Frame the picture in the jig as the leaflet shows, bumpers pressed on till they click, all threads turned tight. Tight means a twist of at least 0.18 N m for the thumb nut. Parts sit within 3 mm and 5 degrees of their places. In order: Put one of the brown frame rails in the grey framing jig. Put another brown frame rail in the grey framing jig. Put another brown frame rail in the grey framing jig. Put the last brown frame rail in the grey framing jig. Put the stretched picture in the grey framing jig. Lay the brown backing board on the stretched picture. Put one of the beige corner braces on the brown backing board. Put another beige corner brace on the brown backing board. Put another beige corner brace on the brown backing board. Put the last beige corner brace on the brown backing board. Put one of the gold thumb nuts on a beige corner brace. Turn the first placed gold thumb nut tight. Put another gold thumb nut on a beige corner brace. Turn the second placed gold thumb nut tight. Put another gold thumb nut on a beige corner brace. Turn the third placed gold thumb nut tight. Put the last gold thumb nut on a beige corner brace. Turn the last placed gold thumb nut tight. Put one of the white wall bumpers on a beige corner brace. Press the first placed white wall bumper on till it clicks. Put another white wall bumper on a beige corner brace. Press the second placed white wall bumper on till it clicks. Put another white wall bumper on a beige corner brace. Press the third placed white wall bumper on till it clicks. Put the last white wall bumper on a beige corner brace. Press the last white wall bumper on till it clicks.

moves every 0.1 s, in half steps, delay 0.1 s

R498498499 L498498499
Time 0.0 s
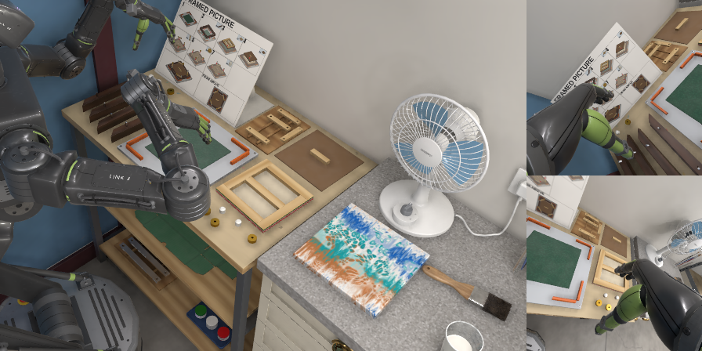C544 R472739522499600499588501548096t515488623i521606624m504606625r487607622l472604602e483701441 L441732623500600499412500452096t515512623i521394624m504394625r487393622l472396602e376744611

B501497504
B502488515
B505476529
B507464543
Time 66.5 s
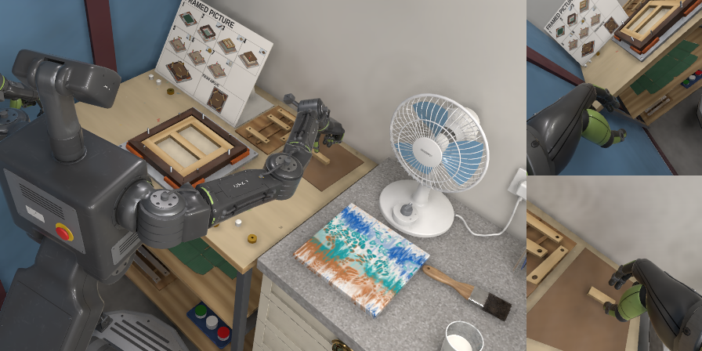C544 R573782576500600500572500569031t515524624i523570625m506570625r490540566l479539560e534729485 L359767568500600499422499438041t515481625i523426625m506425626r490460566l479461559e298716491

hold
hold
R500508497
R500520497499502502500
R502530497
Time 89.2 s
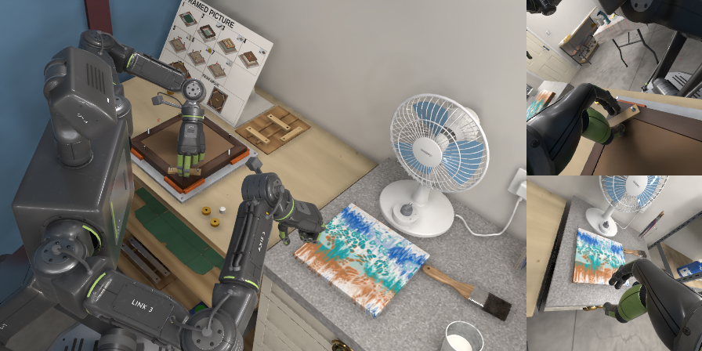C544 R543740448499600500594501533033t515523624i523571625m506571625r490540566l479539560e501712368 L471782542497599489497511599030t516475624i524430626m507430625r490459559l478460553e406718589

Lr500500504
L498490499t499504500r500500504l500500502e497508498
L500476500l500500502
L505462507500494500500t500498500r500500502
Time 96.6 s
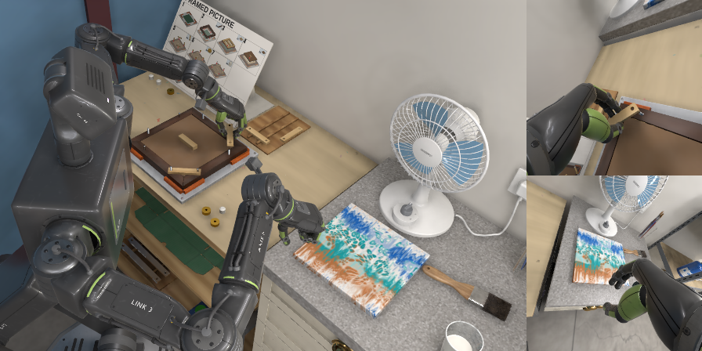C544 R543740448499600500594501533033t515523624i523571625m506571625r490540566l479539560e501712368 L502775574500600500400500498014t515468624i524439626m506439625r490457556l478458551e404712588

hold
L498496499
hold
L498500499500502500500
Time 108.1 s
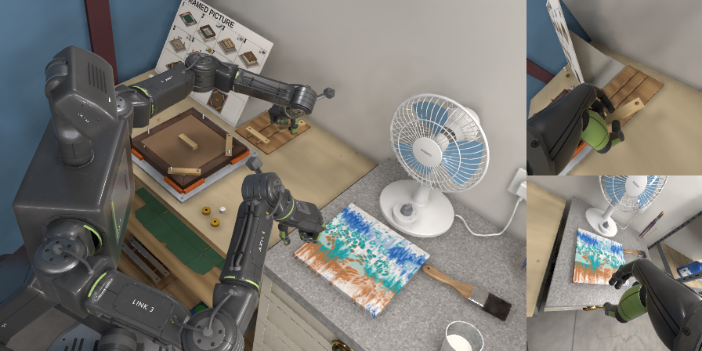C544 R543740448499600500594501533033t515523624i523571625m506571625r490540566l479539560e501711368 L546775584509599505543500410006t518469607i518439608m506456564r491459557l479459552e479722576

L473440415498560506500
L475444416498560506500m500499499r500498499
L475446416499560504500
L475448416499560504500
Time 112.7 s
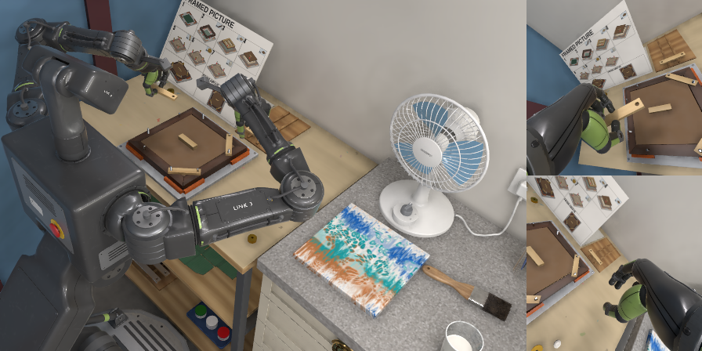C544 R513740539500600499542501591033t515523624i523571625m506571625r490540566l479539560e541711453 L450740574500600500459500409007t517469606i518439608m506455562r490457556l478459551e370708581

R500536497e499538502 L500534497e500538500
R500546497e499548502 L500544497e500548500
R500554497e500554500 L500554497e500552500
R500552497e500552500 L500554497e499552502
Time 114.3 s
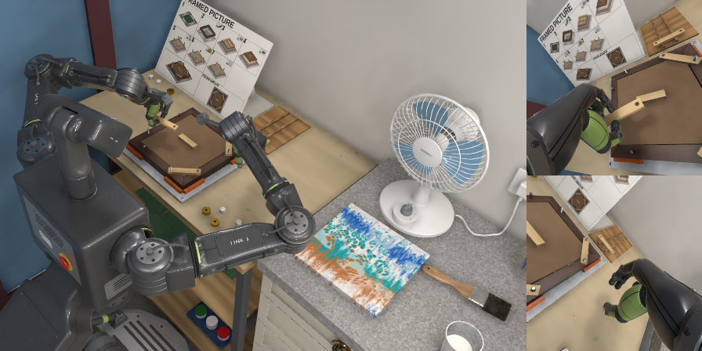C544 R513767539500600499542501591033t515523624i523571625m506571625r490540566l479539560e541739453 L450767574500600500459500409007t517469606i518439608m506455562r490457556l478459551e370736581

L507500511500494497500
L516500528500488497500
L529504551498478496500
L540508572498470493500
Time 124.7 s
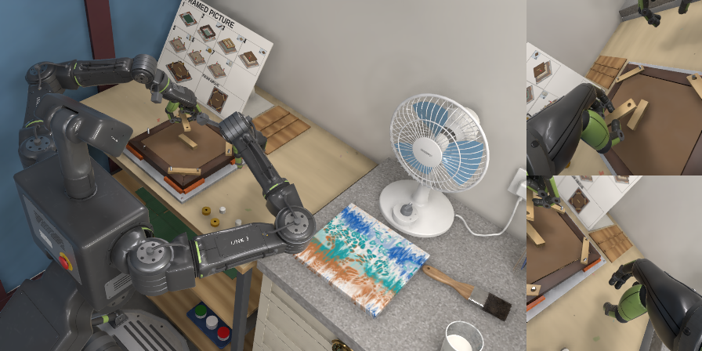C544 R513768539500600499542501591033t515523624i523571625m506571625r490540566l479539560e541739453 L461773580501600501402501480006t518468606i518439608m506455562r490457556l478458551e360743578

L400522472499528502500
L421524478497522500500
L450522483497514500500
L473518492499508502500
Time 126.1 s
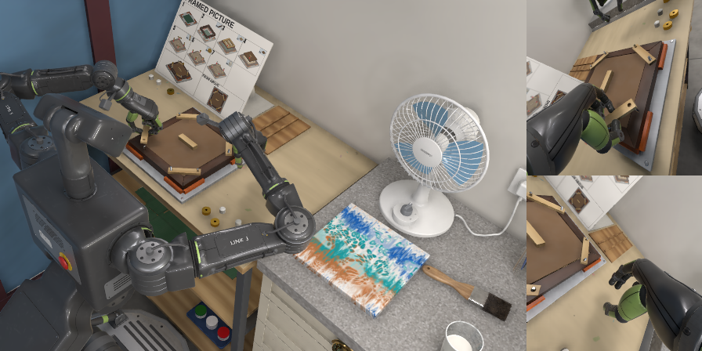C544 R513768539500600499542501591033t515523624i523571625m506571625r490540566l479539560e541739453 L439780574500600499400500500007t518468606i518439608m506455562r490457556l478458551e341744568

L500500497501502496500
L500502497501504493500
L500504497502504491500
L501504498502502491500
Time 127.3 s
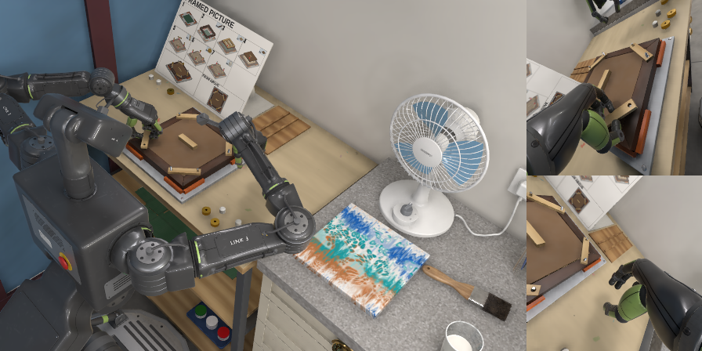C544 R513768539500600499542501591033t515523624i523571625m506571625r490540566l479539560e541739453 L440785574506600500400506503007t518468606i518439608m506455562r490457556l478458551e338745566

L501510498
L501508498
hold
hold
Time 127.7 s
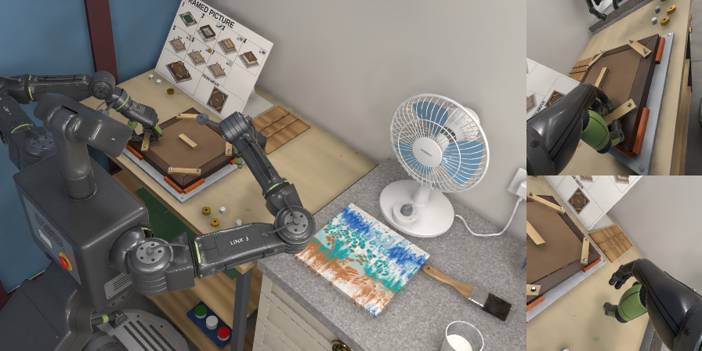C544 R513768539500600499542501591033t515523624i523571625m506571625r490540566l479539560e541739453 L440788574507600500400507503007t518468606i518439608m506455562r490457556l478458551e338745566

hold
L500498497t500498499i501504498
L500500497t500500499i500501500
Lt500502500i500498500
Lt500505500i500496499
Lt499509501i499492499m500501503r500501502l500501501
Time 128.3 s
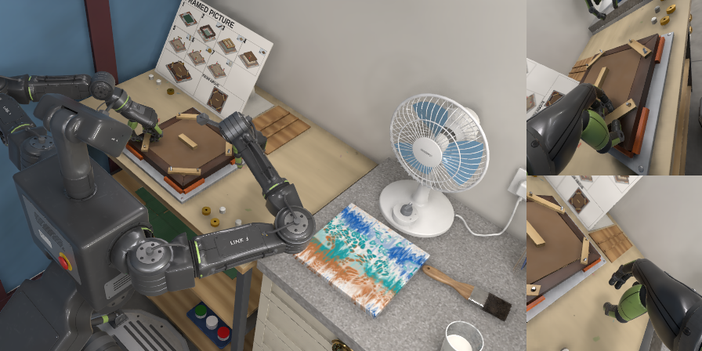C544 R513768539500600499542501591033t515523624i523571625m506571625r490540566l479539560e541739453 L440788574507600500400507503009t518469606i518437608m506455562r490457556l478458551e338745566

Lt499509501i499493499m500502507r500504504l501502505
Lt498508501i499496500m500502507r500501505l500501504
R501498493500496500500 L500492497t499505501m500501507r500501503l501502504
R501500486500488500500 L501478498m500500505r500499504l501501504
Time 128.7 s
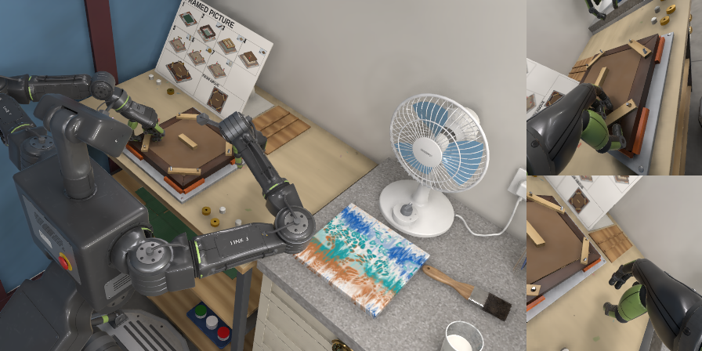C544 R513768539500600499541501591033t515523624i523571625m506571625r490540566l479539560e541739453 L440788574506600500400506503020t517478606i517430607m506457569r490459560l478460555e338745566

R504500475500478500500t501502500m500499500 L510458503t500499500r500500504l501501504
R506502464500464500500t501509498i500496499m500496499r500500499l500501498 L523442510502502501500t500496500m500499502
R509504453500452500500t500503500i500499500m500499500r499500500l500501500 L541436522500500503500r500500502
R509508446500444500500t501509498i500495499m500495499r500500498l500500499e509516463 L562438534499500504500m500500501l500500501e580490551
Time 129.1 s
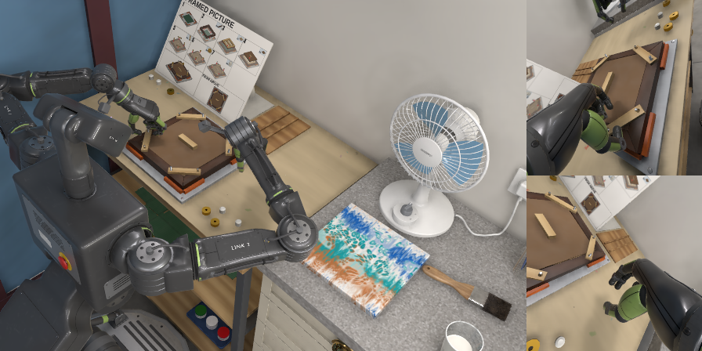C544 R513768533500600499521501598026t515528623i523569625m506569624r490540565l479539559e544742443 L443778576506600500400506503019t517477607i517430608m506456574r490459564l479461559e344745571

R511508445502442501500t500496501i501501501m500501501r500500501l500499501e511522435 L575448541499500507500r500501501e593488551
R512510443502440501500 L578462544499500507500r500501501e596484543
R512512440499440502500l500500501 L565474537501500506500e582492532
R509510441499440502500 L547482524e555494518
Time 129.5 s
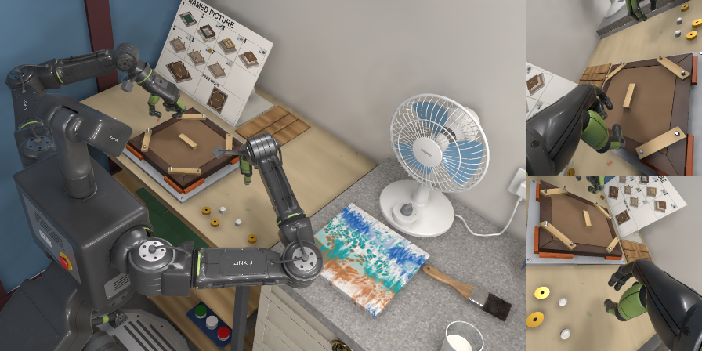C544 R515770523500600499483501599027t515527624i524569625m506569625r490540566l479539559e545746433 L457770584502600499400502503018t516476607i517430608m506457574r490460565l479461560e360743578

R508514442500440500500 L526492513502500501500
R508518442500440500500 L509496505
R509518443500440500500
R509520443499440502500
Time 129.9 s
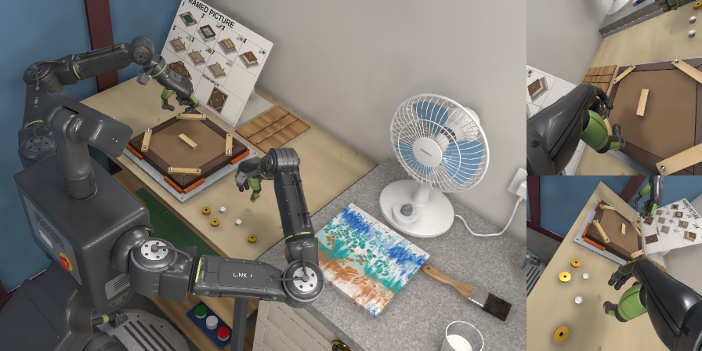C544 R517773511500600499442500582030t515524624i524570625m506569625r490540566l478539560e545751424 L463767588500600500400500503018t516476607i517430608m506457574r490460566l479461560e368742581

R509522443499440502500
R509524443498440499500
R509524446498442499500
R509524451500448500500
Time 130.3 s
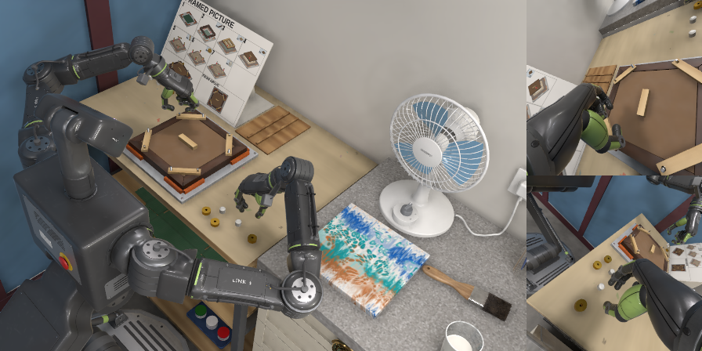C544 R519778499499600499413500548030t515524624i524570625m506569625r490540566l478539560e545754421 L464767588500600500400500503018t516476607i517430608m506457574r490460566l479461560e368742581

R507520459500458500500
R504512472498472499500
R501506486498484499500
R499502494
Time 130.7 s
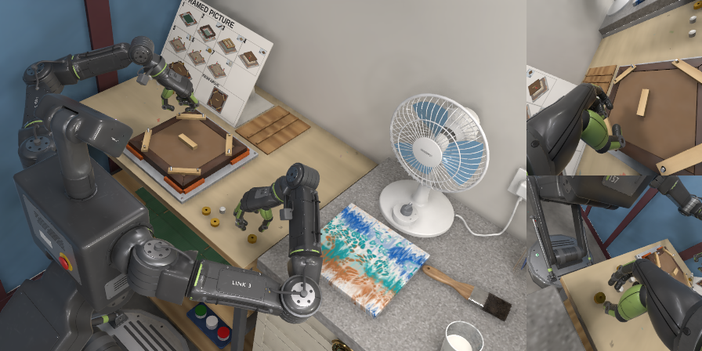C544 R521783490500600499402500518030t515524624i524570625m506569625r490540566l478539560e544757420 L463767588500600500400500503018t516476607i517430608m506457574r490460566l479461560e368742581

R500500497
hold
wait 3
R497496500
hold
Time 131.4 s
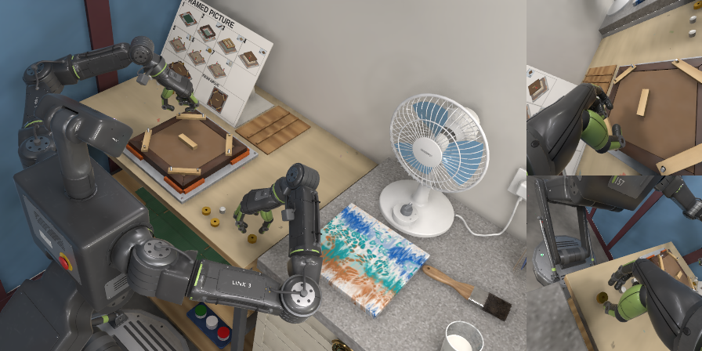C544 R521783490500600499401500516030t515524624i524570625m506569625r490540566l478539560e544757420 L463768588500600500400500503018t516476607i517430608m506457574r490460566l479461560e368742581

hold
hold
R500508497
R500520497500498500500
R500532497e498508493
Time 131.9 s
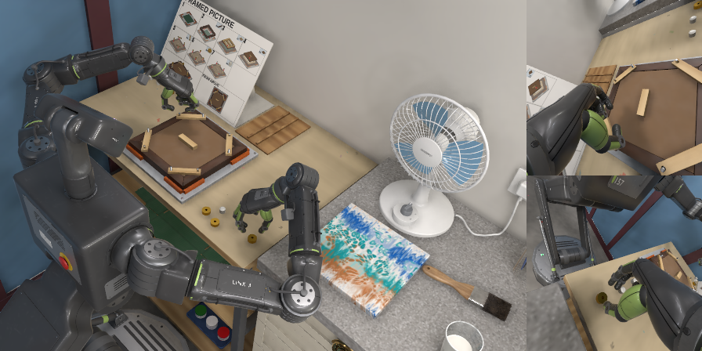C544 R520784490500600499401500516030t515524624i524570625m506569625r490540566l478539560e544758420 L463767588500600500400500503018t516476607i517430608m506457574r490460566l479461560e368742581

R500536497e497508490
R500528497e498508493
R498520499t500504500i500495500m500495500e499504494
R500512500e500504497
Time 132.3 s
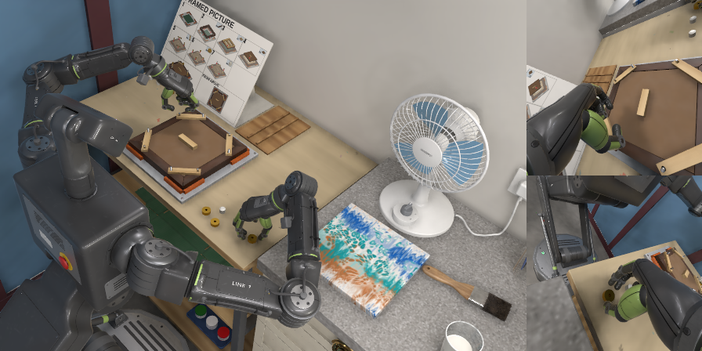C544 R521790490499600499401500516030t515524624i524570625m506569625r490540566l478539560e544759418 L464768588500600500400500503018t516476607i517430608m506457574r490460566l479461560e368741581

R500504500t500504500i500494500m500495500
Rt500503500i500494500m500495500
Rt500503500i500494500m500495500
Rt499500500i499499500m500499500
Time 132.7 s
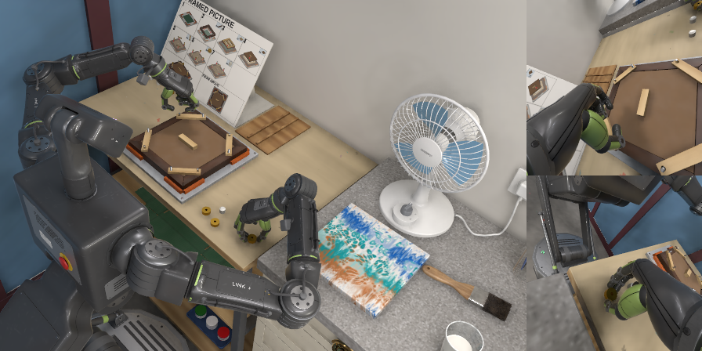C544 R521792490500600499401500516020t515528624i524563626m506563626r490540566l478539560e544759418 L463767588500600500400500503018t516476607i517430608m506457574r490460566l479461560e368742581

Rt500506499i499498499m500498499r500500499l501500499
R500500497t501511497i499496498m500496498r500500497l501500497
Rt501513496i499494498m500495497
Rr500500497l501500497
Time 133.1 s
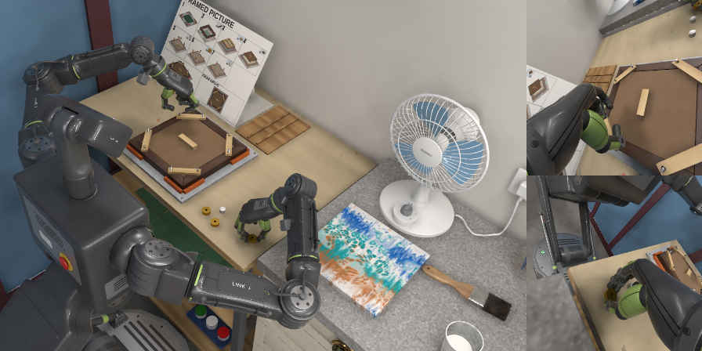C544 R521792490500600499401500516018t515529624i524562626m506562626r490540565l479539558e544759418 L463767588500600500400500503018t516476607i517430608m506457574r490460566l479461560e368742581

Rt501513497i499493498m499493498r500500497l501500497
R498496499t501512497r500500497
R497490500r500500497l500500498
R495482503r500500497l500500498
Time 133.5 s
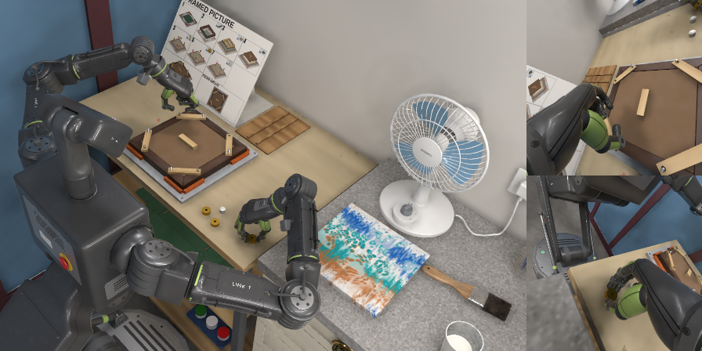C544 R521792490500600499401500516017t515530624i524561625m506562626r490540561l479539555e544759418 L463768588500600500400500503018t516476607i517430608m506457574r490460566l479461560e368742581

R483466512501494498500
R469450524501488498500r500501498l500501498
R448442543500482500500
R430442559499476502500
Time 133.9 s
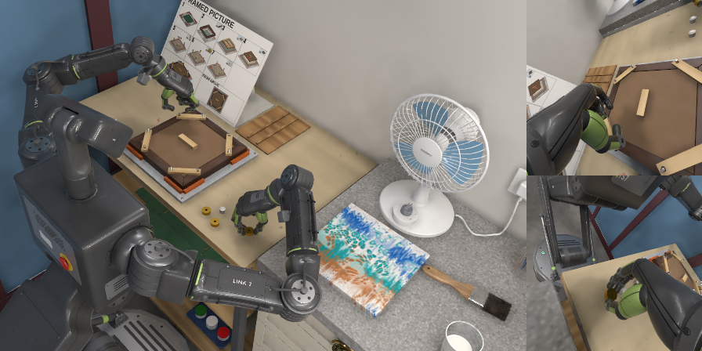C544 R517786493500600499401500511017t515530624i524561625m506562626r491540558l479540553e544758423 L464767588500600500400500503018t516476607i517430608m506457574r490460566l479461560e368742581

R416448571500472500500r499501499l500501499
R408456578500468500500e478474628
R405464578500466500500e466470626
R406470576502468501500r500502499l500501500
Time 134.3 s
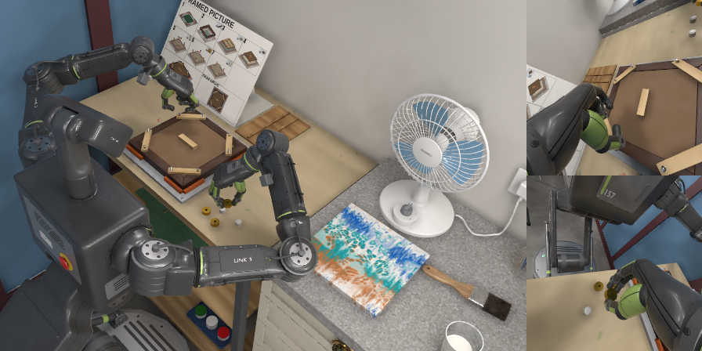C544 R500775508500600499400500490017t515530624i524561625m506562626r490541557l478541551e542753448 L463768588500600500400500503018t516476607i517430608m506457574r490460566l479461560e368742581

R405476578502468501500
R404482579502466501500e433454613
R404494579503466500500e426436600 Le503502500
R410504574503468500500e416452589
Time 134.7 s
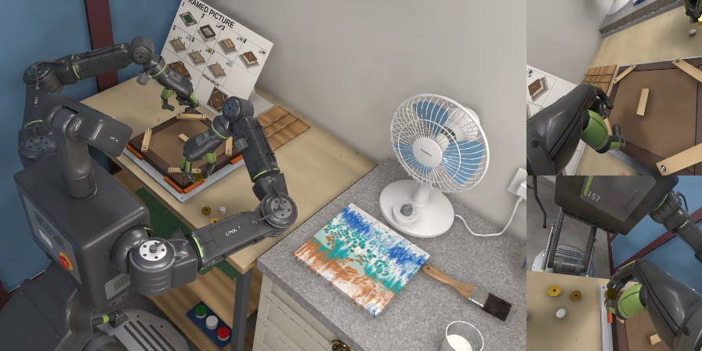C544 R480770526500600498406499466017t515530624i524561625m506562626r490543556l478542551e530746475 L463768588500600500400500503018t516476607i517430608m506457574r490460566l479461560e368742581

R423516564502474501500e418470575
R440524550502480501500e428476558
R464522530503486500500e451482535
R482518514503492500500e475492516
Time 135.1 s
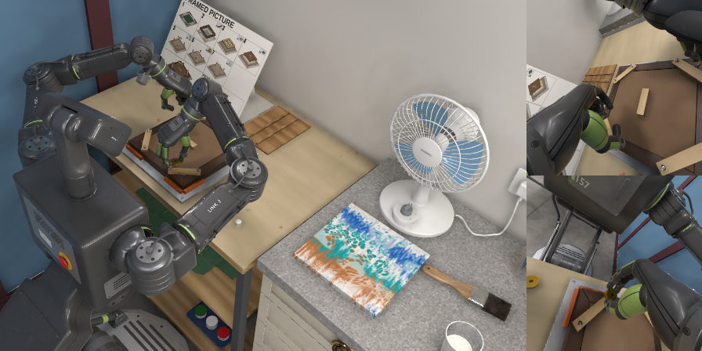C544 R462774541500600498415499447017t515530624i524561625m506562626r490543556l478542551e511737493 L463767588500600500400500503018t516476607i517430608m506457574r490460566l479461560e368742581

R495510503e491498505
R498500499
hold
hold
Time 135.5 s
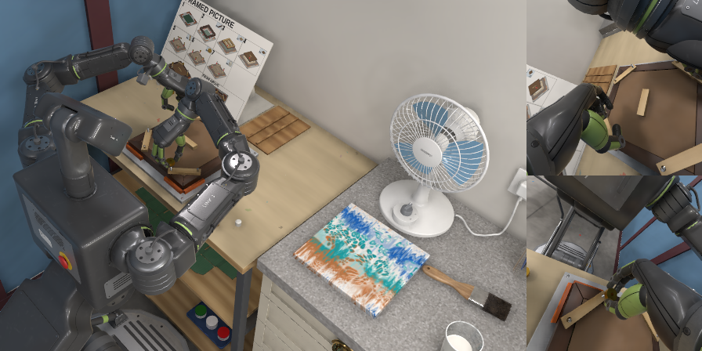C544 R461776542500600499417500445017t515530624i524561625m506562626r490543556l478542551e510737493 L463768588500600500400500503018t516476607i517430608m506457574r490460566l479461560e368742581

R501502496
R502504494502502501500e505496497
R502504494e504490498
R501502496e499490502
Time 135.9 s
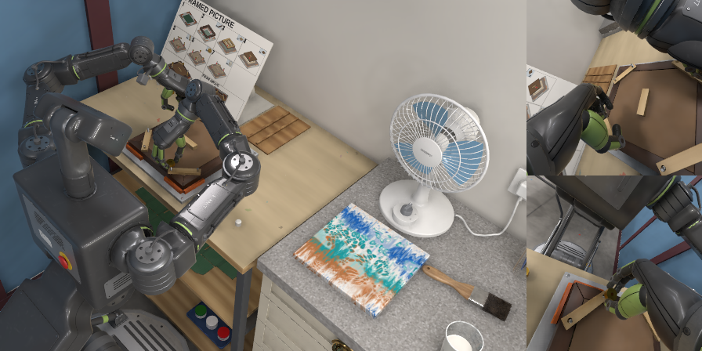C544 R461777542500600500416500445017t515530624i524561625m506562626r490543556l478542551e511736492 L463768588500600500400500503018t516476607i517430608m506457574r490460566l479461560e368742581

R500504497e498494499
R500504497
R500502497
R500502497
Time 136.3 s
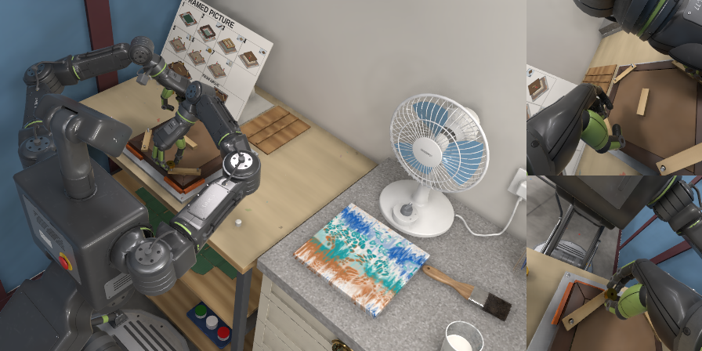C544 R461778542500600500416500446017t515530624i524561625m506562626r490543556l478542551e511735492 L463768588500600500400500503018t516476607i517430608m506457574r490460566l479461560e368742581

hold
hold
hold
hold
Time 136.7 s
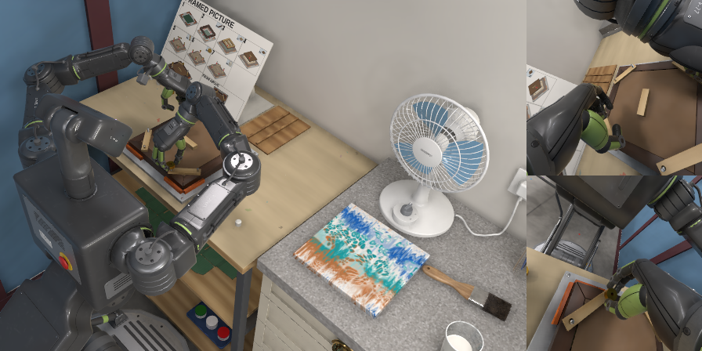C544 R461779542500600500416500446017t515530624i524561625m506561626r490543556l478542551e511735492 L463768588500600500400500503018t516476607i517430608m506457574r490460566l479461560e368742581

hold
R501498496
hold
hold
hold
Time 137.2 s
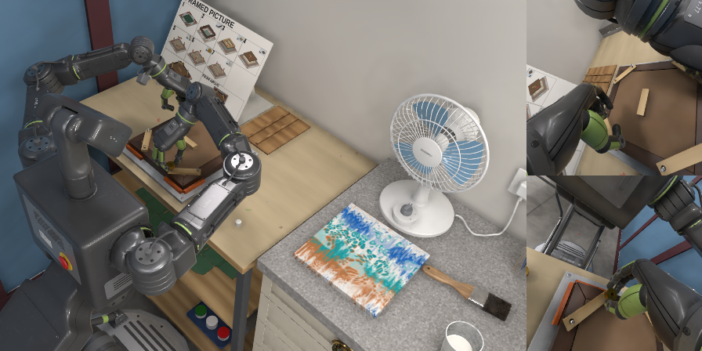C544 R461779542500600500416500446017t515530624i524561625m506561626r490543556l478542551e511736492 L463768588500600500400500503018t516476607i517430608m506457574r490460566l479461560e368742581

R500500497
R500504497
R500506497
R500504497500504500500
R500500497500522500500t500513497m501494497
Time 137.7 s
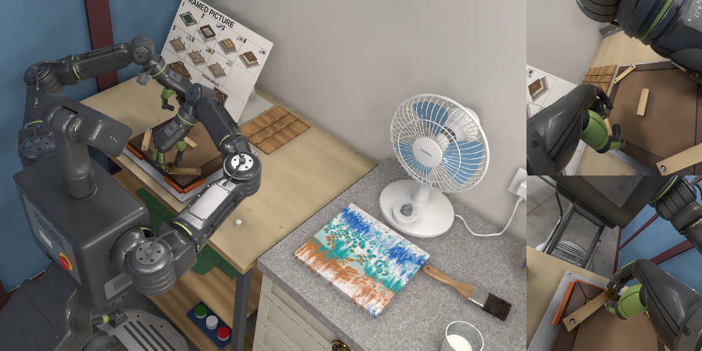C544 R461780542500600500415500447017t515530624i524561625m506561626r490543556l478542551e512736492 L463768588500600500400500503018t516476607i517430608m506457574r490460566l479461560e368742581

R498500496500546500500
R500500497500574500500e556490452
R500500497500596500500
R500500497500606500500e560462430
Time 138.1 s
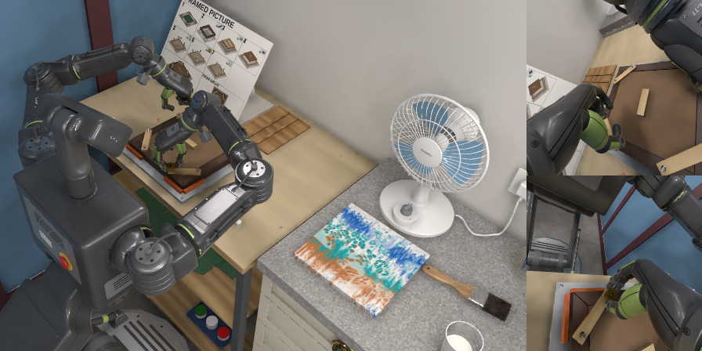C544 R461780542501600499401501485017t514529624i524561625m507562625r490543556l478542551e518735486 L463767588500600500400500503018t516476607i517430608m506457574r490460566l479461560e368742581

R498500496502606501500
R498498496502596501500e522424446
R498498496502586501500t504513496
R498500499502578501500
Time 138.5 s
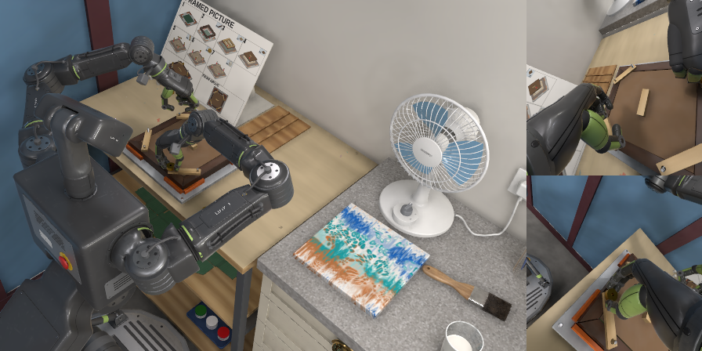C544 R461780542501600499417501556017t512529624i524560625m507562625r490543556l478542551e528724473 L463767588500600500400500503018t516476607i517430608m506457574r490460566l479461560e368742581

R497500498502570501500e451392481
R498498496500562500500
R498498496498560499500
R500500497498562499500t505514497e421422503
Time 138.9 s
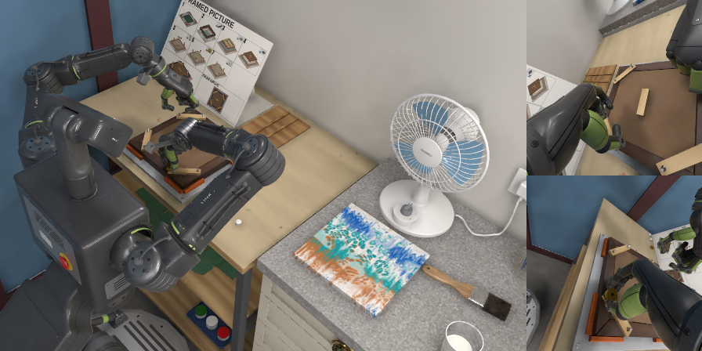C544 R461780542500600499455501589017t513529624i524560625m507562625r490543556l478542551e519702468 L463768588500600500400500503018t516476607i517430608m506457574r490460566l479461560e368742581

R500500497501562498500e450462511
R500500497501562498500e479498519
R500500500501568498500e482510529
R500500500500586497500e459506542
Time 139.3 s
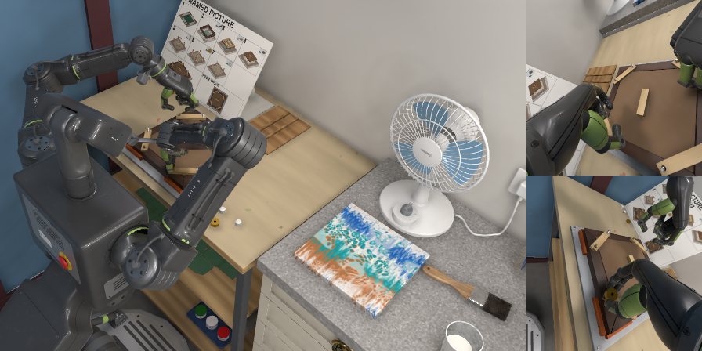C544 R461780542500600499507501600017t514530624i524561625m507562625r490543556l478542551e508693471 L464768588500600500400500503018t516476607i517430608m506457574r490460566l479461560e368742581

R498498499500596497500t503509498i499496499m499495498e459520555
R498498499501582498500t500502500i500499500m500499500e475536554
R498498499500550500500t500498500i500501500m500501500e499542540
R500496497500502500500t500496500i500503500m501503500e533548516
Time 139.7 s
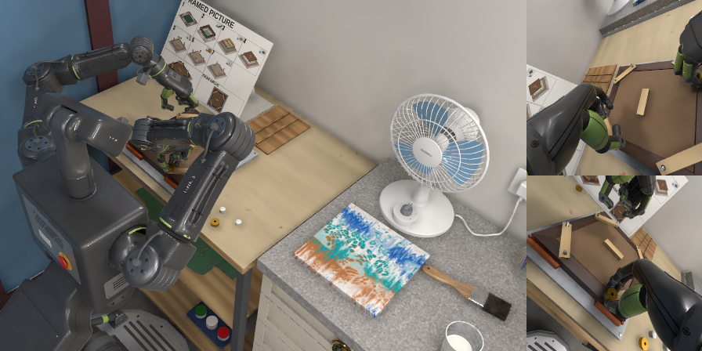C544 R461780542500600499559501581019t513529625i525562626m506564626r490543556l478542551e503699481 L463768588500600500400500503018t516476607i517430608m506457574r490460566l479461560e368742581

R502496497500458500500t501495500i500505500m500504500e566554491
R502496497500422500500t500497500
R502498497501404498500
R501498498501404498500i499502500r500498503l501498502
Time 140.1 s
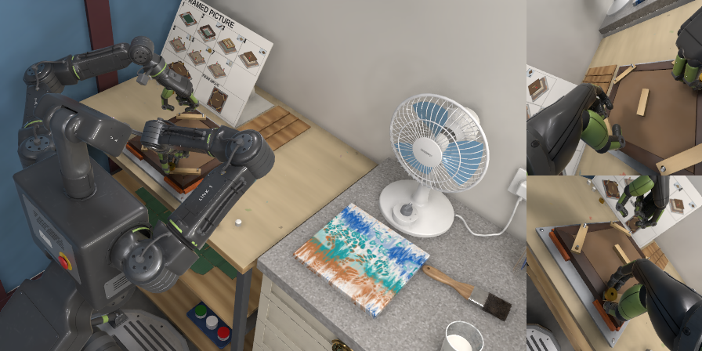C544 R461780542500600499523501597027t514525625i525567626m507567626r490543556l478542551e515707478 L463768588500600500400500503018t516476607i517430608m506457574r490460566l479461560e368742581

R500498497500412500500t501500500r500497504l500499503
R500498497500418500500r500500505l500498506
R501498498502424501500r500500503l500500504
R501498498502428501500r500500502l500500502e520542498
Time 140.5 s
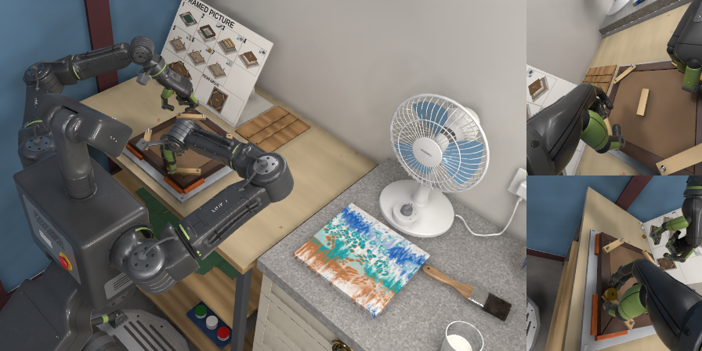C544 R461780542500600499453501588028t515525624i524568626m506568626r490541561l478540556e528719470 L463768588500600500400500503018t516476607i517430608m506457574r490460566l479461560e368742581

R501498498500426500500r500500502l500500502
R498498499500422500500r500500502
R500500497500418500500r500500502
R501500498500408500500r500500502l501500501e478562544
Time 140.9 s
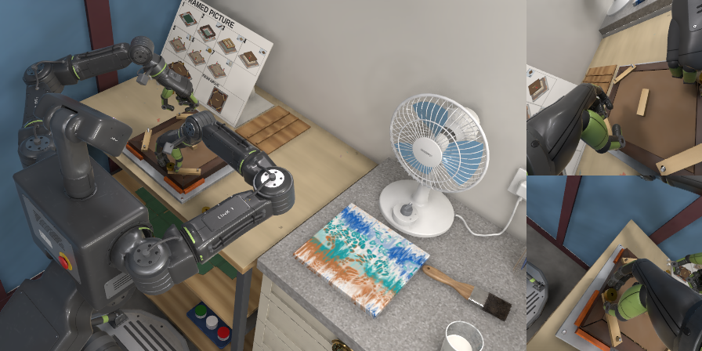C544 R461780542500600498417501556028t515525624i524568626m506568626r490541563l478540558e530728472 L463768588500600500400500503018t516476607i517430608m506457574r490460566l479461560e368742581

R500498497500398500500
R500498497502392501500r500500502
R500498497502392501500t500505500i500494500m500494500r500499501l500499501e429510566
R500498497501412498500t500506500r500499501
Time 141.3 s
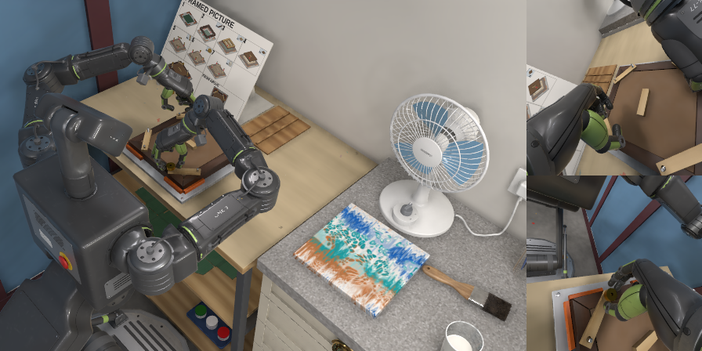C544 R461780542499600499401499483028t515525624i524568626m506567626r490541566l479540559e522740484 L463768588500600500400500503018t516476607i517430608m506457574r490460566l479461560e368742581

R500498497501438498500i500494500m500494500e446484542
R500498497500484497500t500500499i500494500
R500498497500530497500t499500499i500494499m500499499
R502500497501570498500t499505499i500498499m500497499e553486455
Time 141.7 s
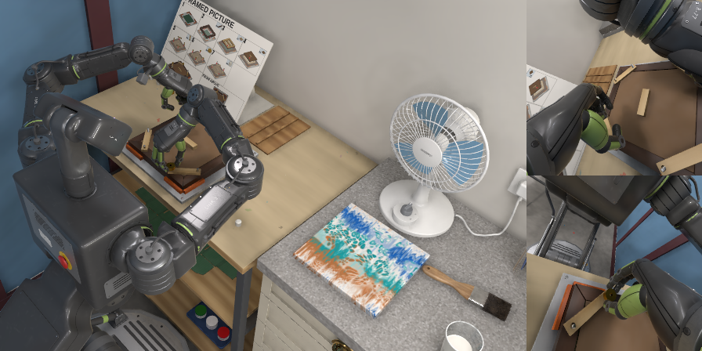C544 R461780542500600499409499460020t515526624i524560626m507562626r490540566l478539560e515738490 L463768588500600500400500503018t516476607i517430608m506457574r490460566l479461560e368742581

R504498498501594498500t501511498i499498499m500495498r500500498l501501499
R501498498501606498500t503515496i498496498m499493497r500500497l501500497
R501498498501608498500t503515497i498493498m499491497r500500497l501500497e549446432
R500498497502598501500r500500497l501500497
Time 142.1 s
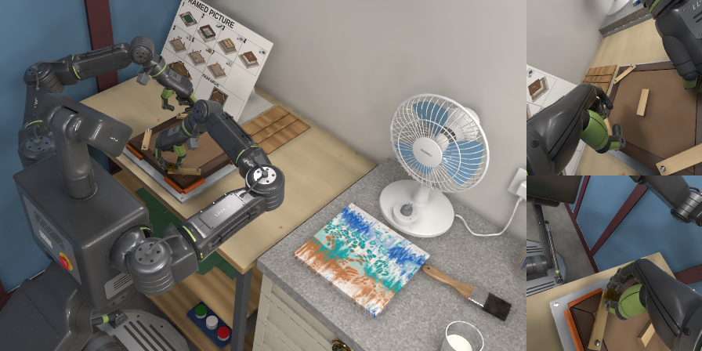C544 R461780542501600499405501532017t515529624i524561625m506561626r490540563l479539557e527730476 L463768588500600500400500503018t516476607i517430608m506457574r490460566l479461560e368742581

R500498497502588501500t502513497m500492497r500500497l501500497
R500498497500580500500r500500497e485404470
R500498497500574500500t503514496r500500497l500500498
R500498497501568498500
